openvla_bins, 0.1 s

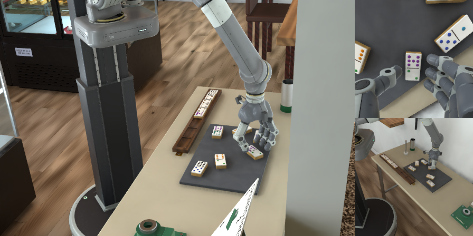R 270 92 1691, 6 88 48, 89 -27 37, 47, tips 0 -36 176, 30 34 178, 0 34 178, -30 34 178. Base. Camera 963, -6 -88 -48

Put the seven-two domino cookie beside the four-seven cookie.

128 130 129 128 128 128 80 128 128 128 128 128 128 128 128 128 128 128 128 128 128 128
